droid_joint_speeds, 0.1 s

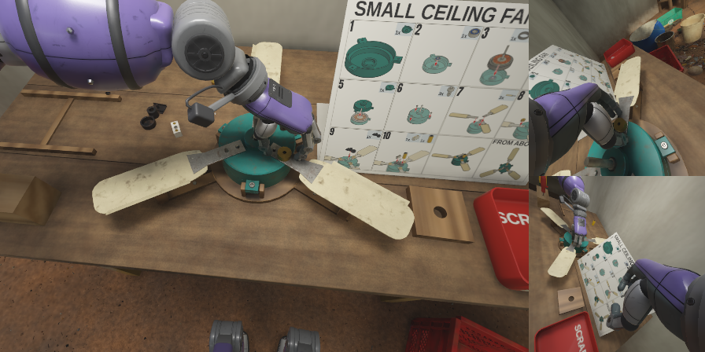R joints 96 104 -45 106 123 -80 -33, 364 -416 323, 0 -1 -100, 74 67 0, 16, tips 17 25 106, 17 69 108, 6 44 74, -10 40 66. L joints 113 39 -100 114 92 -44 -17, 418 -4 94, 1 0 -100, -5 100 0, 40, tips 16 -19 125, 24 -72 126, 7 -77 126, -10 -40 64. Torso joints 407. Base. Head 6 61. Camera 159 6 469, 48 5 -88, 10 -100 0

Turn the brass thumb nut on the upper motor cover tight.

[0.00, 0.01, -0.01, 0.00, 0.00, 0.00, -0.01, 0.83, 0.000, 0.000, 0.000, 0.000, 0.000, 0.000, 0.000, 0.000, 0.000, 0.000, 0.000, 0.000, 0.00, 0.00, 0.00, 0.00, -0.01, 0.00, 0.01, 0.65, 0.000, 0.000, 0.000, 0.000, 0.000, 0.000, 0.000, 0.000, 0.000, 0.000, 0.000, 0.000, 0.000, 0.000, 0.000, 0.00, 0.00, 0.00]
